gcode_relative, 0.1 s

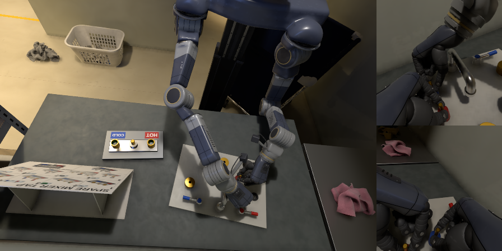R 564 173 56, -34 22 -91, 54 84 0, 0, tips 15 35 124, 16 56 126, 6 43 74, -10 40 66, -21 39 59. L 507 161 56, 5 -41 -91, -99 -13 0, 0, tips 15 -35 125, 16 -55 126, 6 -43 74, -10 -40 66, -21 -39 59. Base. Camera 803 -88 828, -52 -2 -85, -24 96 12

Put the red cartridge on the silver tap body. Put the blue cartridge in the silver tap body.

T1 M100 (thumb) -0.1 -1.9 -0.9
T1 M100 (index) -1.0 1.4 -0.8
T2 M100 (thumb) -0.2 -1.9 -0.2
